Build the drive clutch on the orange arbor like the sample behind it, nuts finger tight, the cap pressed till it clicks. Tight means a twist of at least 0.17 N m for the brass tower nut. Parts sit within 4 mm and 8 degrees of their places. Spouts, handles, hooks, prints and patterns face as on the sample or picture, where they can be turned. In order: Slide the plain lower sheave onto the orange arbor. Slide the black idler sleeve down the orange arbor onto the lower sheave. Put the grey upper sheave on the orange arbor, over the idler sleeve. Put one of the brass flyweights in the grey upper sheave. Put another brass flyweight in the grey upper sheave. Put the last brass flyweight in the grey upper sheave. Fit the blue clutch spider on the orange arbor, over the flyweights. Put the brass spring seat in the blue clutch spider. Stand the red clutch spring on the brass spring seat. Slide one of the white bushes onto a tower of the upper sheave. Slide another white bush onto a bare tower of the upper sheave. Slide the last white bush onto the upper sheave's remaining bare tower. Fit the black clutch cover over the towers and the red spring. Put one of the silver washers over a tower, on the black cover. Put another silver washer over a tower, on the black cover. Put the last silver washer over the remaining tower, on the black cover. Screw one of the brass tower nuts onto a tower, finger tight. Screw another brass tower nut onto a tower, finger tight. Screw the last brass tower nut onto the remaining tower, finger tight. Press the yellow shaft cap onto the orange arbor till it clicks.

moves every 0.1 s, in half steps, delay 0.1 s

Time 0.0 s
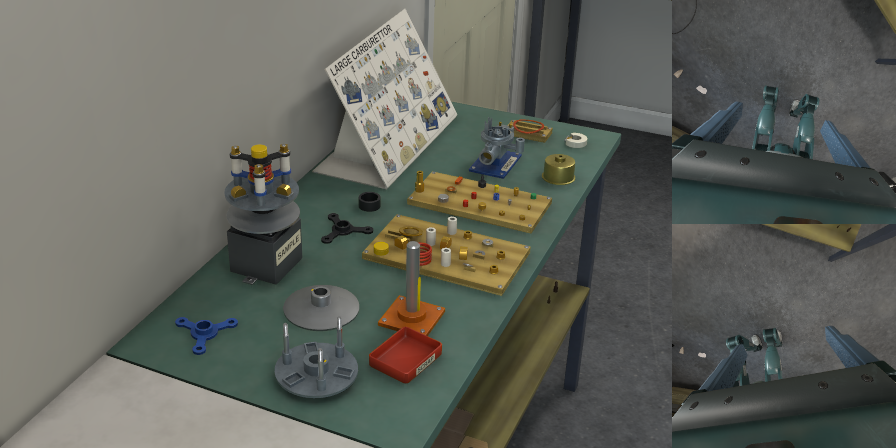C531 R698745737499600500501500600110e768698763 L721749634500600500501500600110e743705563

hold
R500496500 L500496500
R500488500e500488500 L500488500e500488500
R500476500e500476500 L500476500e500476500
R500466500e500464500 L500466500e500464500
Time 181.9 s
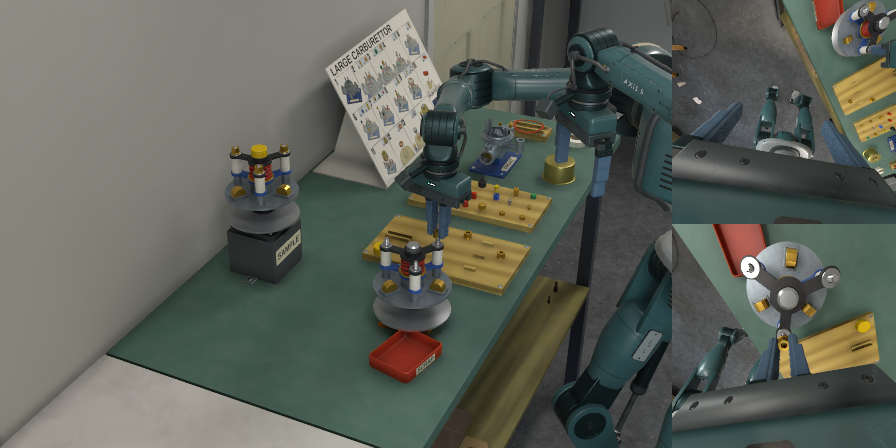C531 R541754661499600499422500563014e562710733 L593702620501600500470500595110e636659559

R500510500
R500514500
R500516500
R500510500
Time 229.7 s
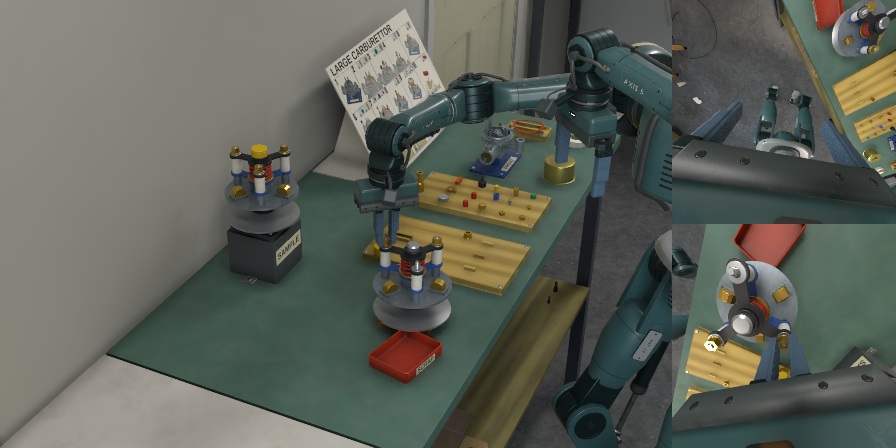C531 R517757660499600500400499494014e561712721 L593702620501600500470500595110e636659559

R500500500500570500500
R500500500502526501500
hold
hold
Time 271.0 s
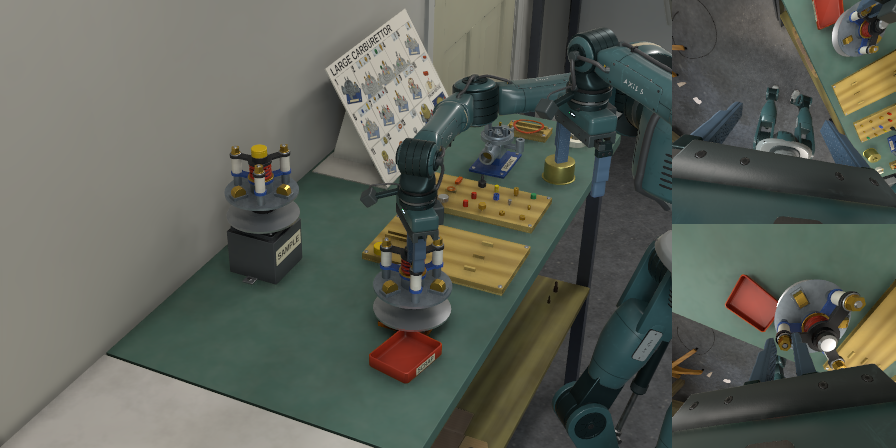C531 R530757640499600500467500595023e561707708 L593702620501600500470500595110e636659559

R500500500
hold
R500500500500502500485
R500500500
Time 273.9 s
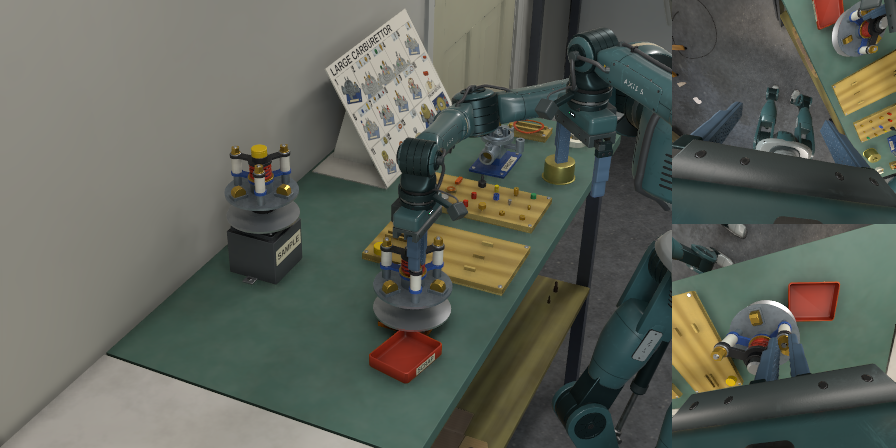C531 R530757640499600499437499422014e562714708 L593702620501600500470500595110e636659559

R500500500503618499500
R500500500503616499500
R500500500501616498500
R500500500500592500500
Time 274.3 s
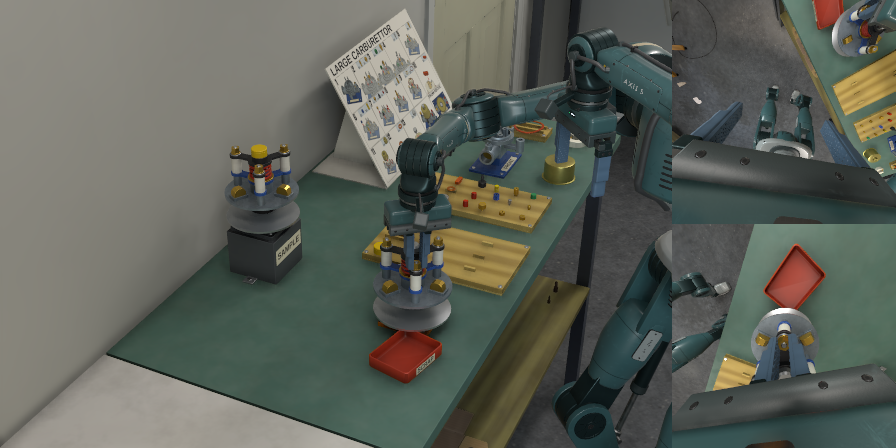C531 R530757639499600499400499498014e562715707 L593702620501600500470500595110e636659559

R500500500502546501500
hold
hold
R500500500501500498510
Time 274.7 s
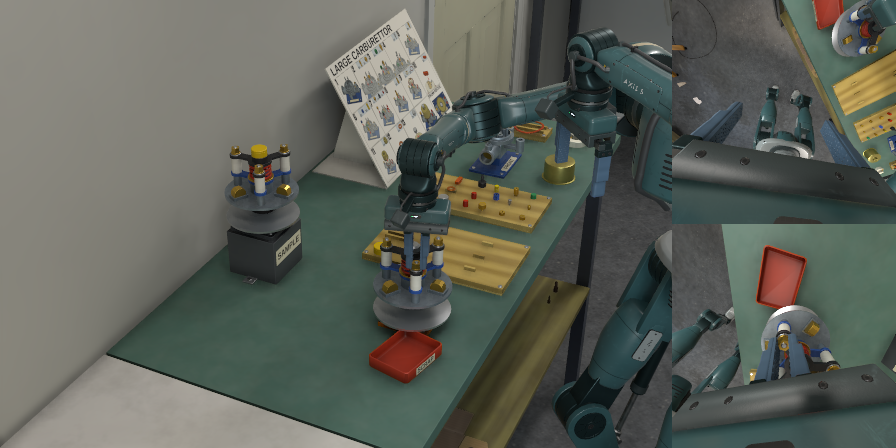C531 R530757639499600499402499518014e562716707 L593702620501600500470500595110e636659559

R500500500501500498509
hold
hold
R500500500500492500500
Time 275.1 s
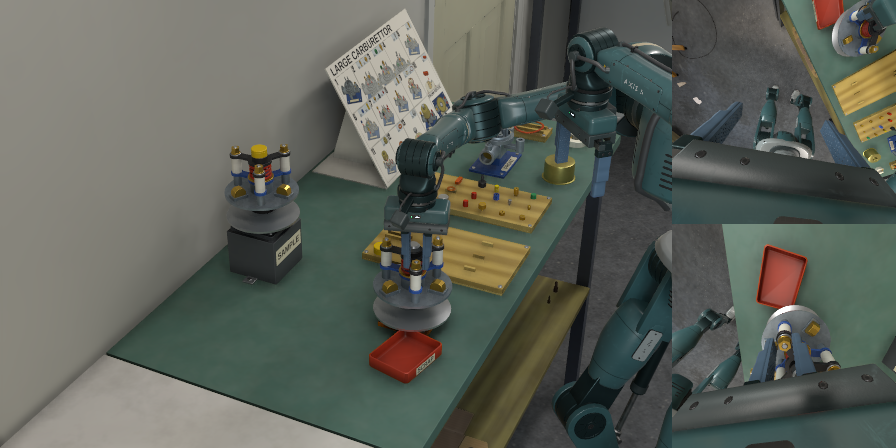C531 R530757639500600500402500518023e562716707 L593702620501600500470500595110e636659559

R500500500499452502500
R500500500499408502500
R502500501500386500500
R502500501500384500500
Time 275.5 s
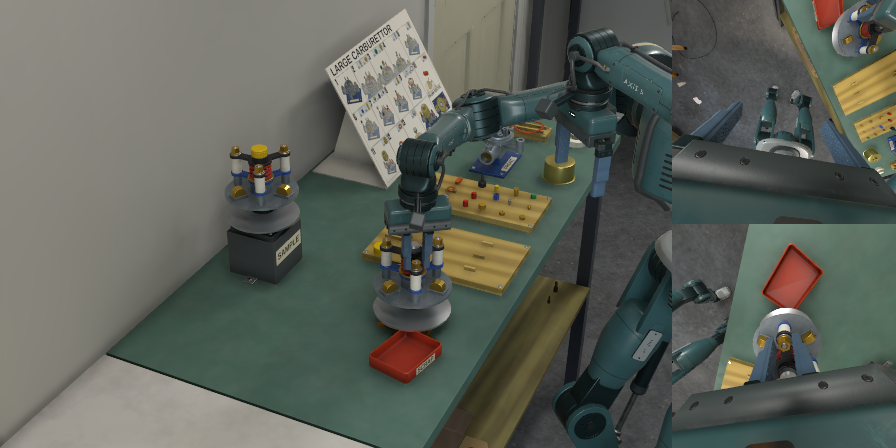C531 R530757639500600500407499463023e562714707 L593702620501600500470500595110e636659559

R500500500500382500500
R500500500500382500500
R502500501499382502500
R502500501499382502500
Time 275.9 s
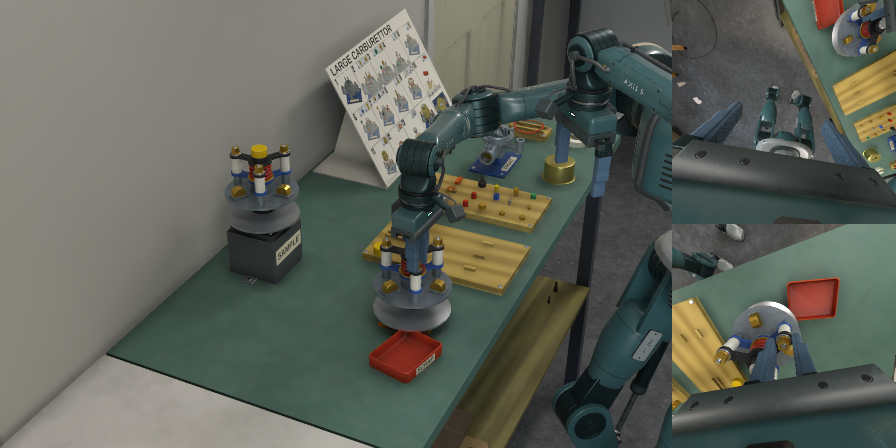C531 R530757639499600500469499405023e562713708 L593702620501600500470500595110e636659559

R501500503500382500500
R499500502500384500500
R497500501500384500500
R500500500500382500500
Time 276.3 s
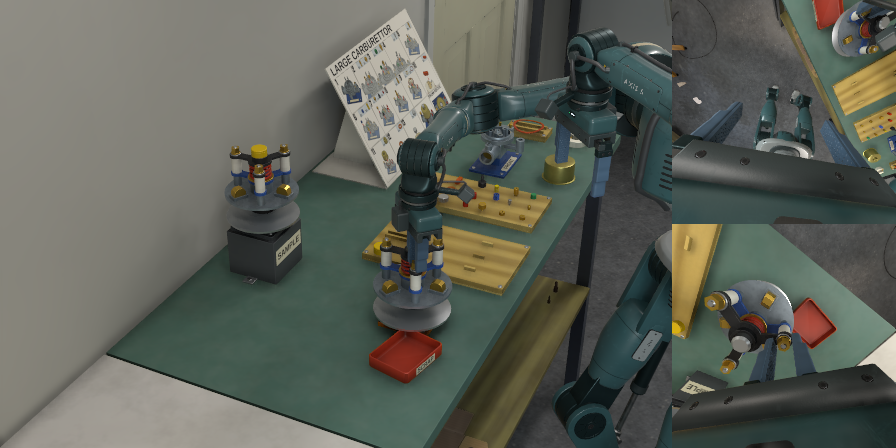C531 R530757640499600500553500415023e562711708 L593702620501600500470500595110e636659559

R500500500500382500500
R499500502499382502500
R499500502500382500500
R500500500500382500500
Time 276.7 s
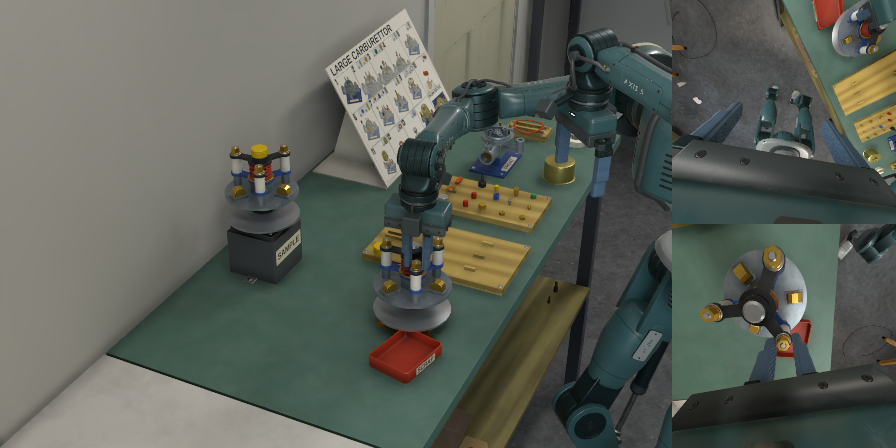C531 R530757640499600500599501486023e562710709 L593702620501600500470500595110e636659559

R499500497500382500500
R498500499500382500500
R498500499500382500500
R500500500498382499500
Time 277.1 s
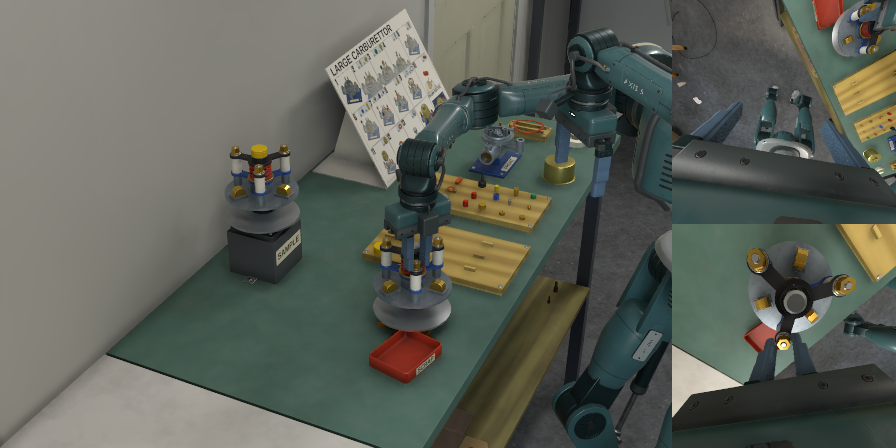C531 R530757640499600500574501567023e561709709 L593702620501600500470500595110e636659559

R500500500500382500500
R500500500500384500500
R499500497500382500500
R498500499500390500500
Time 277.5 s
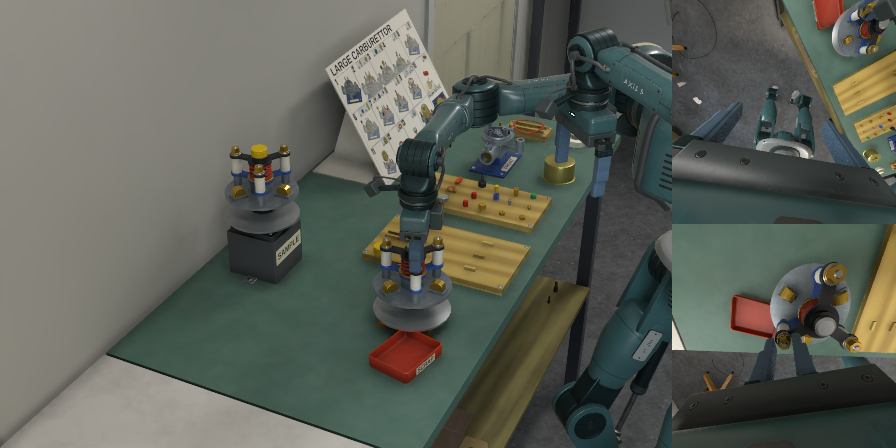C531 R530757640499600500497500600023e561708708 L593702620501600500470500595110e636659559

R500500500500430500500
hold
hold
hold
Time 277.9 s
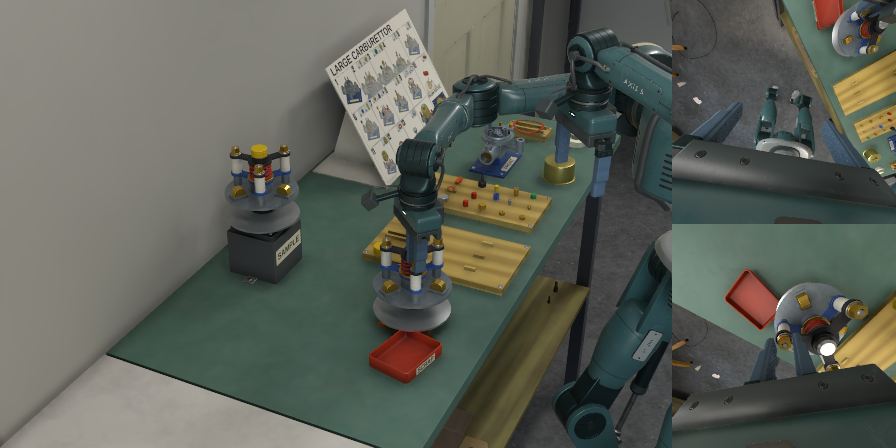C531 R530757640499600500466500594023e561707708 L593702620501600500470500595110e636659559

R500500500500500500485
hold
hold
hold
hold
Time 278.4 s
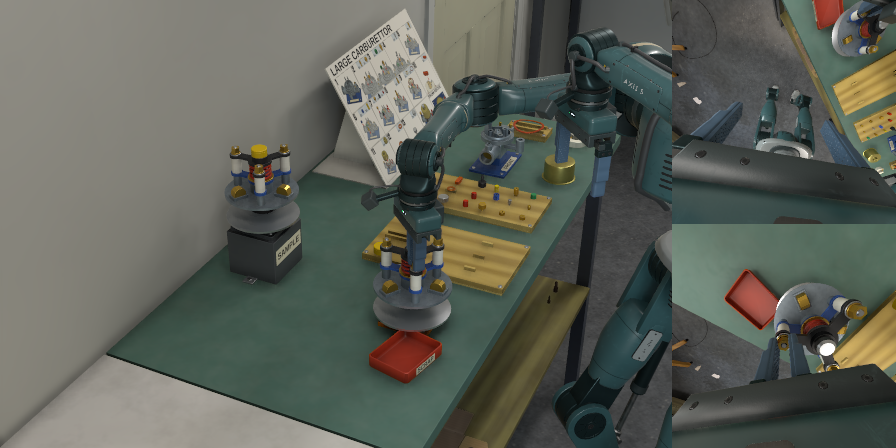C531 R530757640499600500466500594014e561708709 L593702621501600500470500595110e636659559

hold
R501500498500526500500
R501500498500572500500
R499500497500606500500
R499500497500616500500
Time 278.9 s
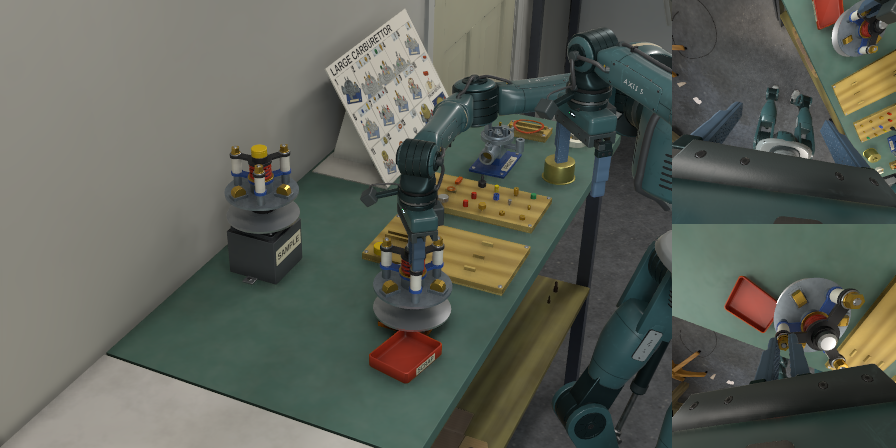C531 R530757640500600500500500600014e561708708 L593702621501600500470500595110e636659559

R500500500500618500500
R500500500502618501500
R501500498502618501500e500512496
R501500498502616501500
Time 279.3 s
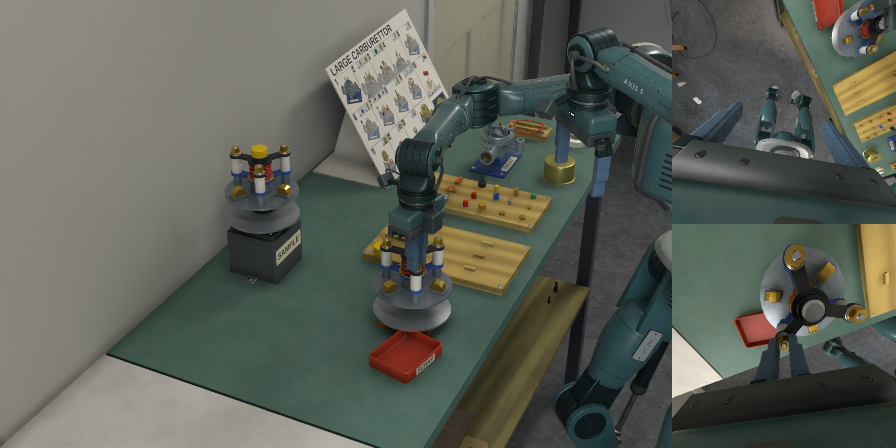C531 R530757640500600499577501564014e561709709 L593702621501600500470500595110e636659559

R501500498502618501500
R501500498503618499500
R499500497501618498500
R501500498500618500500
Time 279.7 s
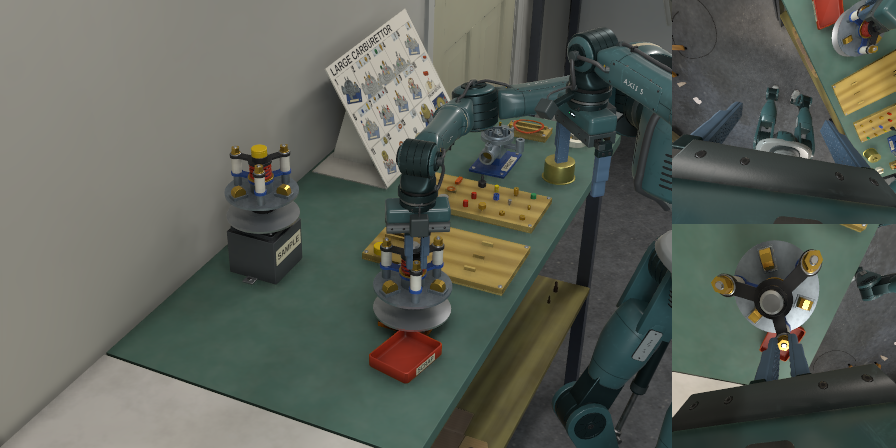C531 R530757640499600500598500483014e562711708 L593702621501600500470500595110e636659559

R501500498502618501500
R501500498500618500500
R500500500500616500500
R498500499500618500500
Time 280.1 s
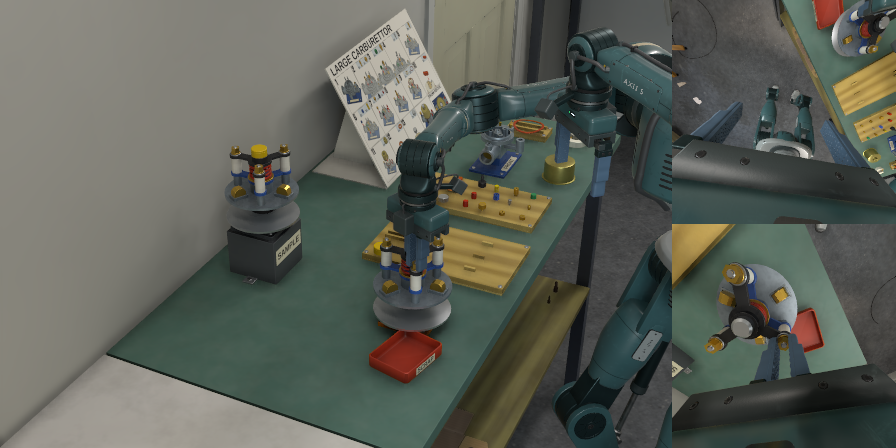C531 R530757640499600499550500413014e562712708 L593702621501600500470500595110e636659559

R498500499503618499500
R500500500503618499500
R501500498502618501500
R500500500503618499500
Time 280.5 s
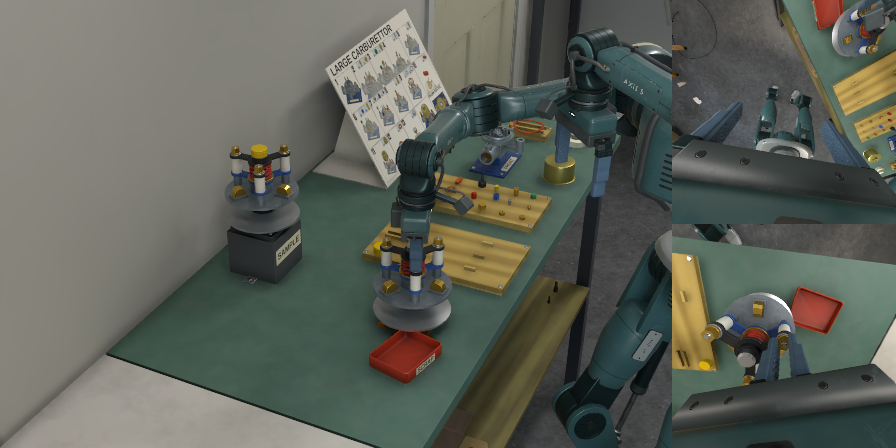C531 R530757640499600499466499406014e562713708 L593702620501600500470500595110e636659559

R500500500501618498500
R500500500501618498500
R502498501503616499500
R502500501503616499500e502514492
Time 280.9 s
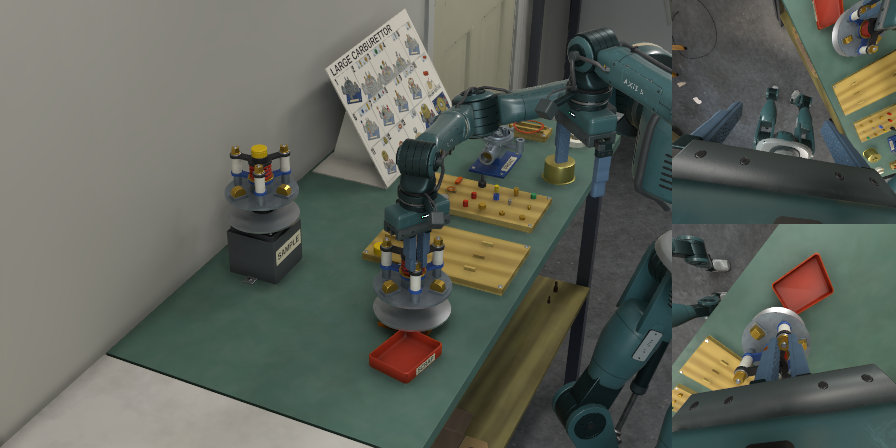C531 R530758640499600499406499466014e562714708 L593702620501600500470500595110e636659559

R501500498501592498500
R501500498500546500500
hold
hold
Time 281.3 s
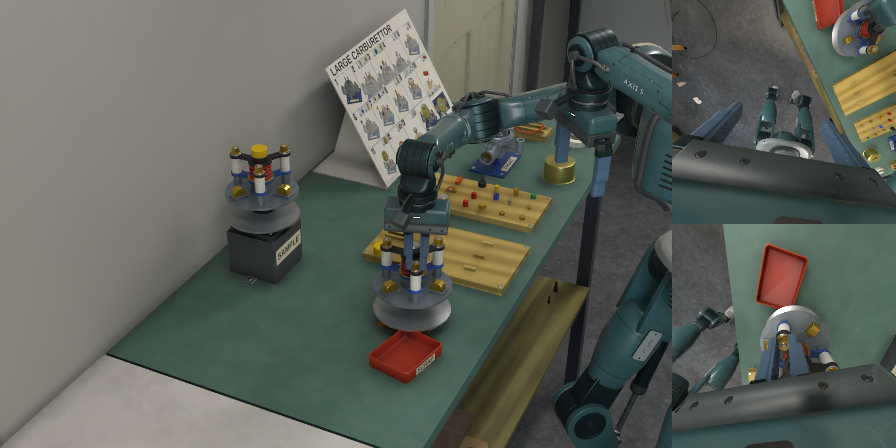C531 R530757640499600499402499517014e562716707 L593702621501600500470500595110e636659559

R500500500500500500510
R500500500500500500509
hold
hold
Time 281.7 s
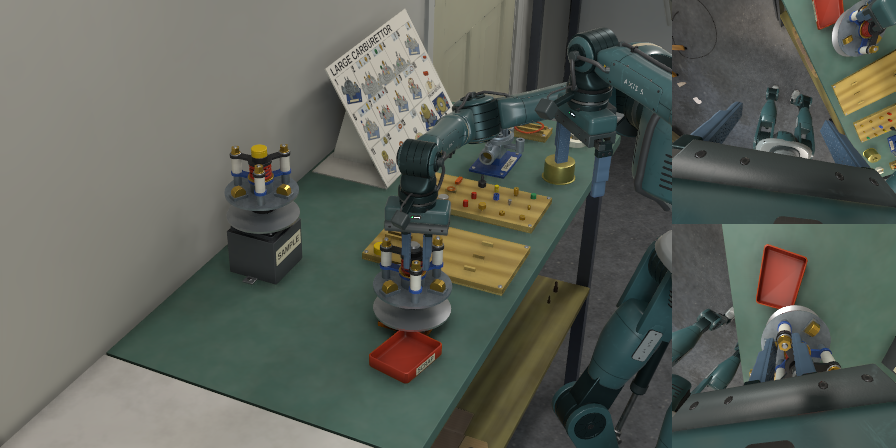C531 R530757639499600499402499518023e562716707 L593702620501600500470500595110e636659559

R500500500500492500500
R500500500500454500500
R500500500502412501500
R500498500502392501500
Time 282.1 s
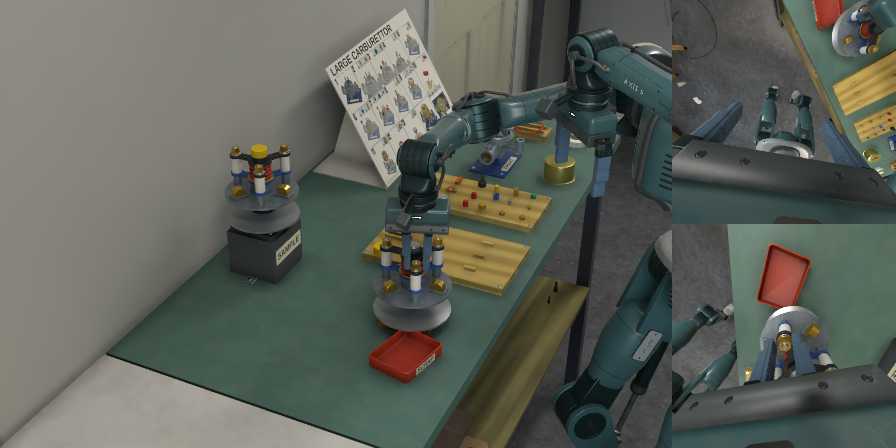C531 R530758640499600500400499494023e562715707 L593702620501600500470500595110e636659559

R502500501500388500500
R500500500500386500500
R500500500500386500500
R500500500500386500500
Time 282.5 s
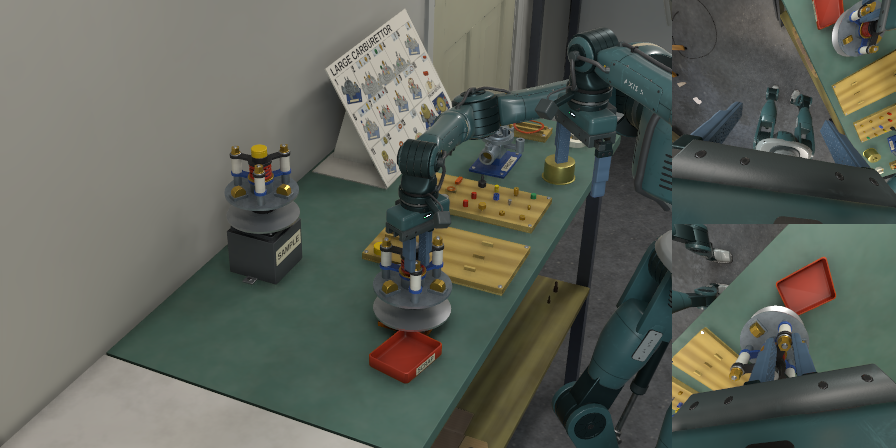C531 R530757640499600500437499422023e562713708 L593702621501600500470500595110e636659559

R500500500500388500500
R500500500500388500500
R500500500500388500500
R499498502500386500500
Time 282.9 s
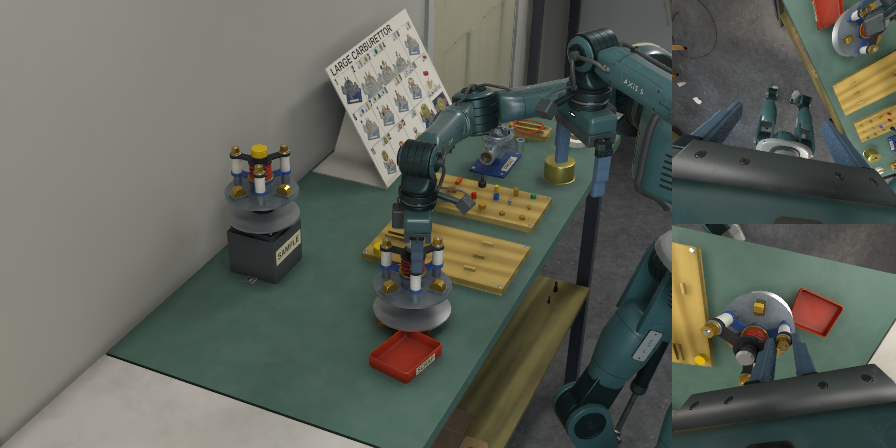C531 R530757640499600500515500401023e562712708 L593702620501600500470500595110e636659559

R499500502500386500500
R500500500498386499500
R500500500498388499500
R499500502500388500500
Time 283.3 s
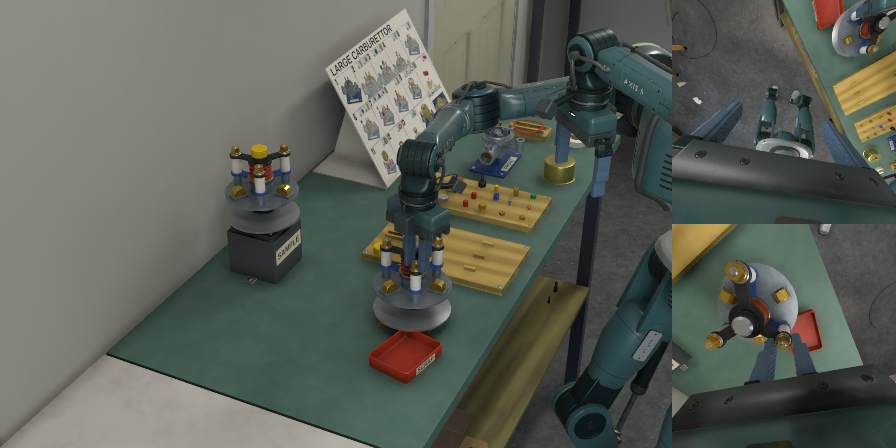C531 R530757640500600500584500446023e562710708 L593702620501600500470500595110e636659559

R500500500499388502500
R500500500499386502500
R500500500500386500500
R500500500500386500500
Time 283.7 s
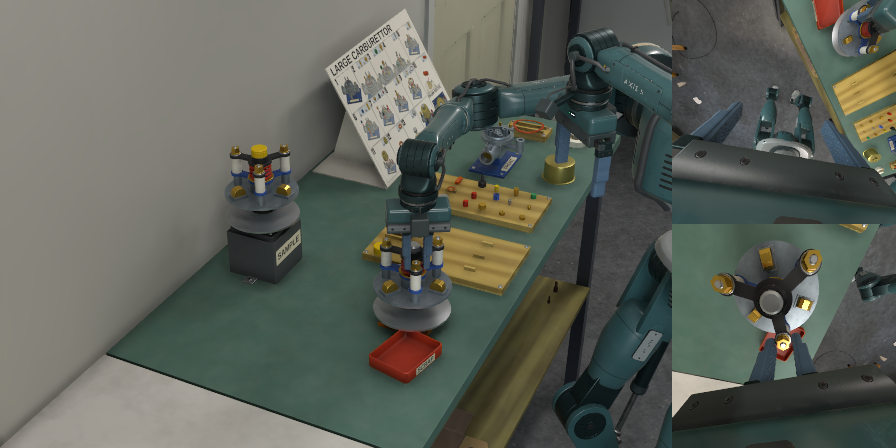C531 R530757640499600500597501526023e561709709 L593702620501600500470500595110e636659559

R500500500500396500500
R500500500500434500500
hold
R500500500500496500500
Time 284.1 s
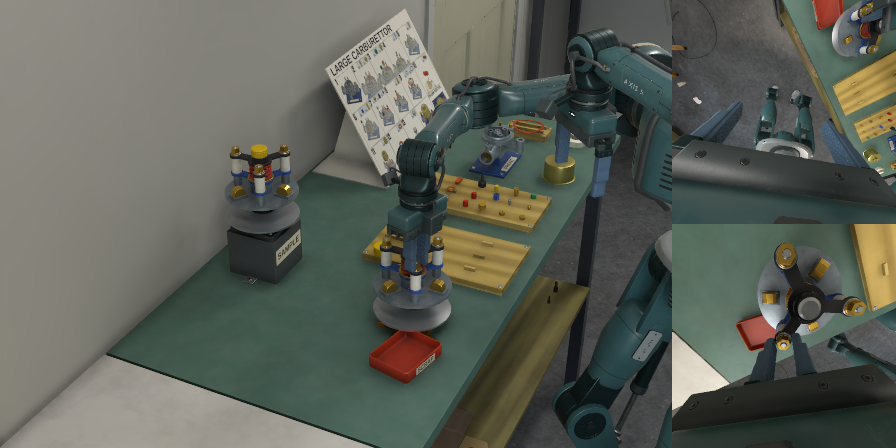C531 R530757640499600500565501576023e561709709 L593702620501600500470500595110e636659559

R500500500
hold
R500500500500500500485
hold
hold
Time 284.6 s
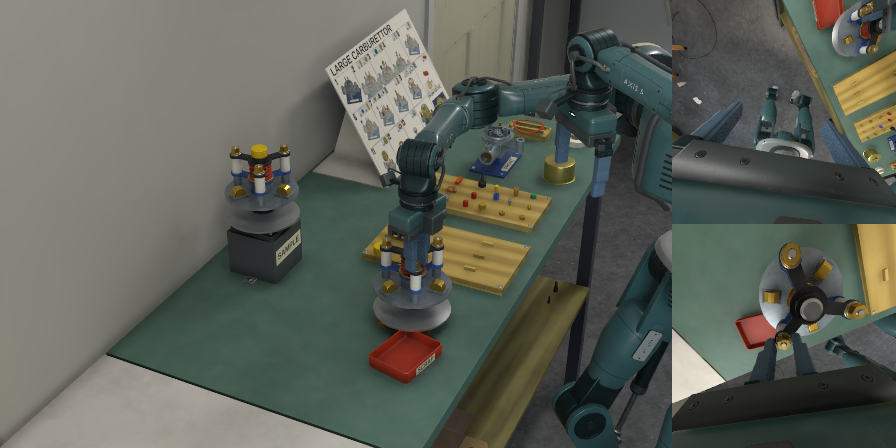C531 R530757640499600500564501577016e561709709 L593702620501600500470500595110e636659559

hold
R500500500500508500500
R500500500500546500500
R500500500500588500500
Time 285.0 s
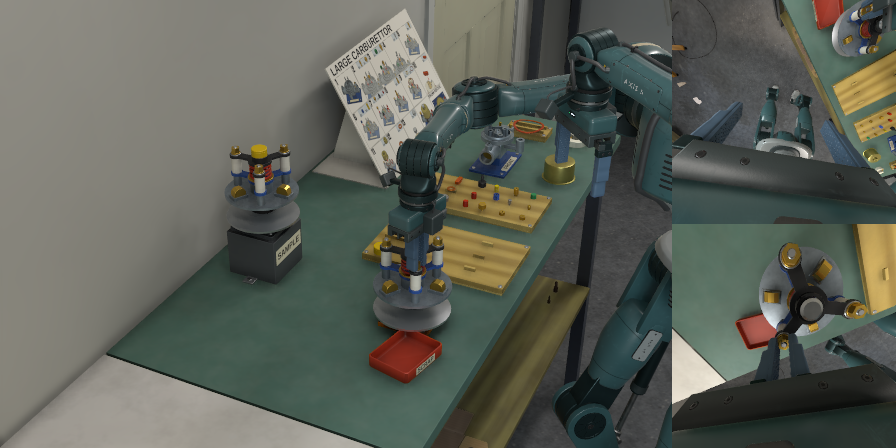C531 R530757640499600500569501573014e561709709 L593702620501600500470500595110e636659559

R500500500500608500500
R498500499500612500500
R498500499500614500500
R498500499502612501500
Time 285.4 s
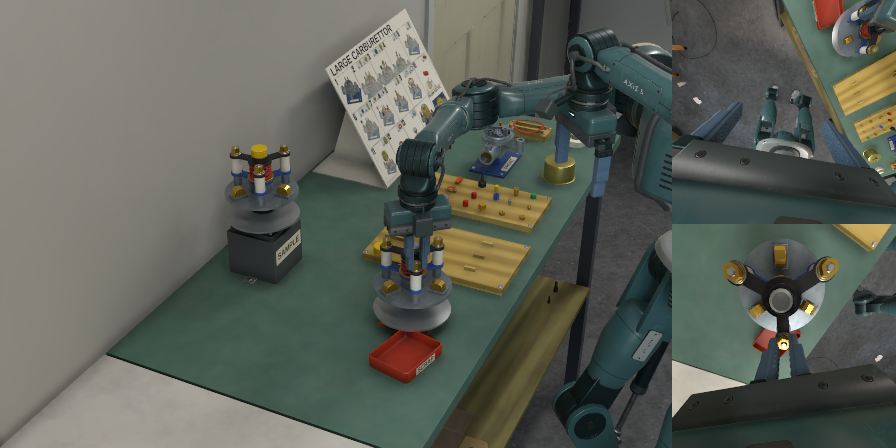C531 R530757640500600499600500502014e562710709 L593702621501600500470500595110e636659559

R500500500503612499500
R500500500502612501500
R500500500502614501500e502514497
R500500500500614500500
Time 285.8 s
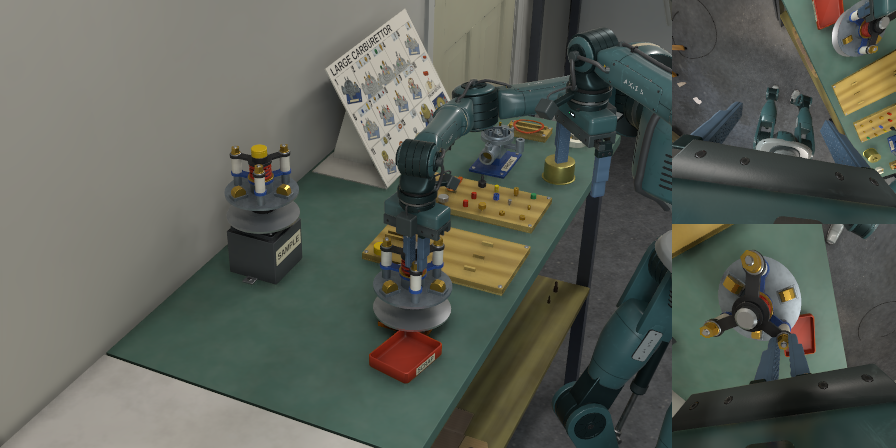C531 R530757640499600500569500428014e562711708 L593702620501600500470500595110e636659559

R500500500500612500500
R500500500503612499500
R500500500503612499500
R503500499502606501500
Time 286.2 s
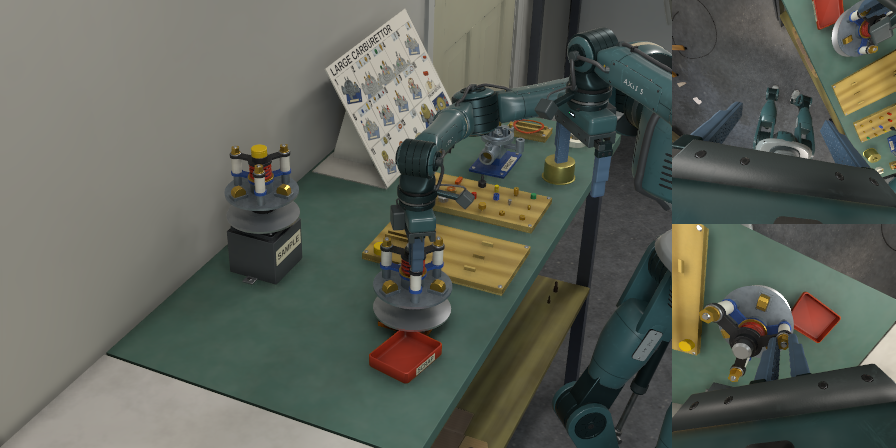C531 R530758640499600500493499400014e562713708 L593702621501600500470500595110e636659559

R503500499502568501500
hold
R506500499499506497500
hold
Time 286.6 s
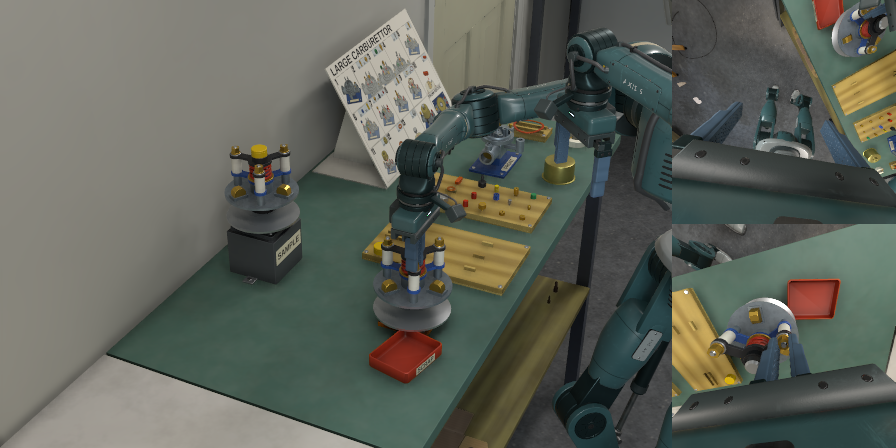C531 R529758640498600500455499411014e562713708 L593702620501600500470500595110e636659559

R507498500501500498500
R508498498501490498500
R510498499501480498500
R507500500501484498500
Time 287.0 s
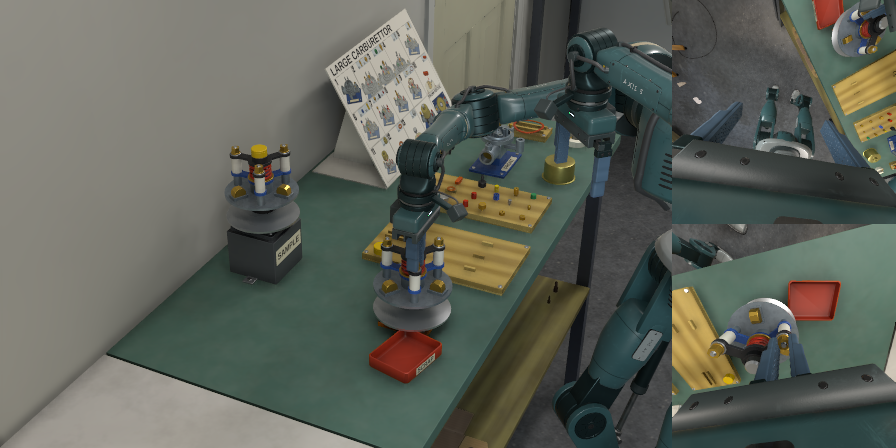C531 R530757640498600500461499408014e562713708 L593702621501600500470500595110e636659559

R503500499501492498500
hold
hold
R501500498501500498532
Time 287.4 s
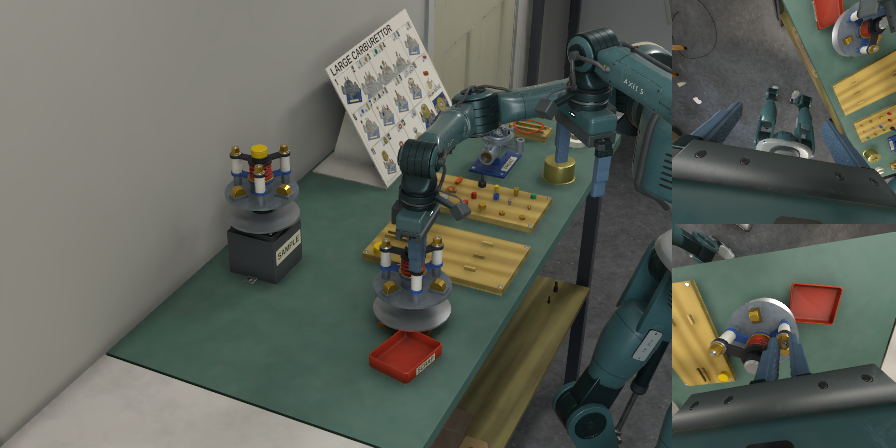C531 R530758640499600500464499407014e562713708 L593702621501600500470500595110e636659559

hold
hold
hold
hold
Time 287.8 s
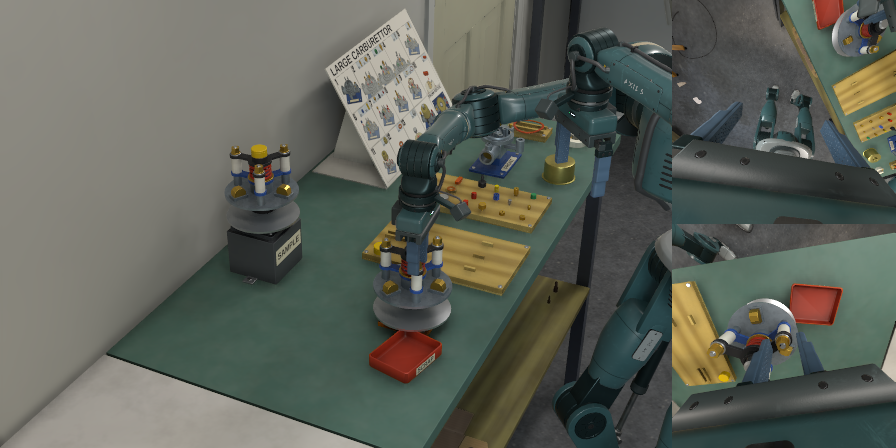C531 R530758639499600500464500407044e562713707 L593702620501600500470500595110e636659559

hold
R500496500
R500482504
R497466512500502500500
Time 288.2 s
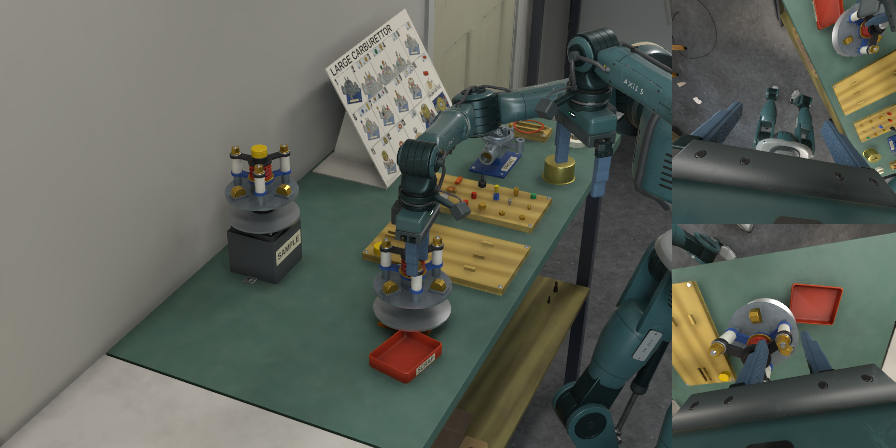C531 R530756640499600500464500407046e562712708 L593702620501600500470500595110e636659559

R491460541500508500500
R485464570500516500500
R481480592500520500500
R480496601500520500500
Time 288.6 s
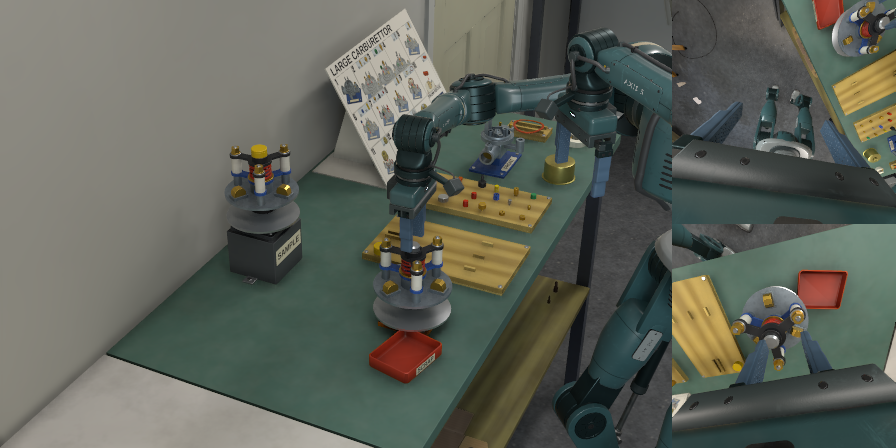C531 R527749653499600500455500411046e561710719 L593702620501600500470500595110e636659559

R479508602500522500500
R481518599500522500500
R482538590501518498500
R483558581501516498500
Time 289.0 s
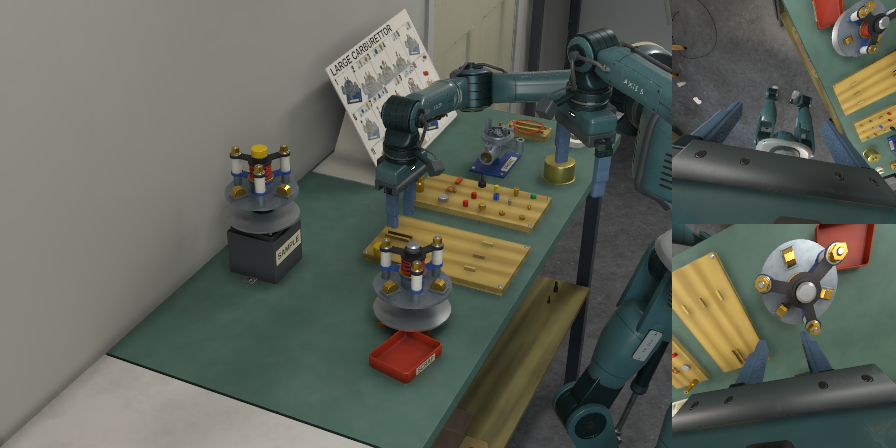C531 R523753674499600500442500418046e563713737 L593702621501600500470500595110e636659559

R483568577500516500500
R483570577500516500500
R486572576500516500500
R484572575500516500500
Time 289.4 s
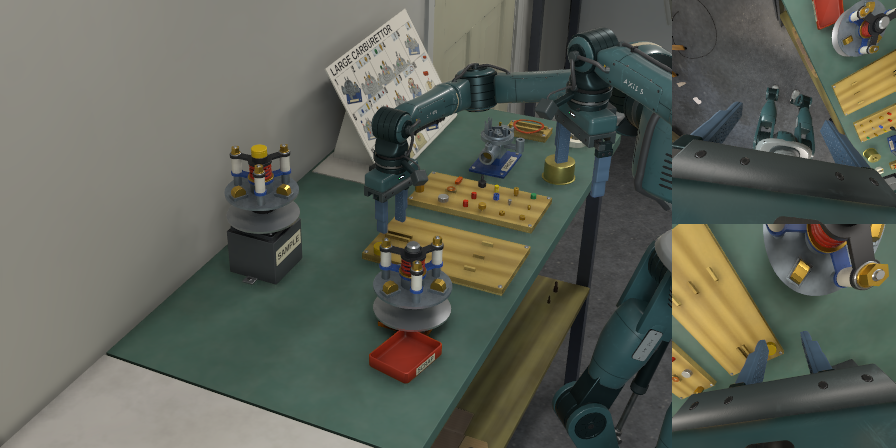C531 R520768691500600500433500426046e568719749 L593702620501600500470500595110e636659559

R484570575500516500500
R486564569500516500500
R490550555500512500500
R493534538502508501500
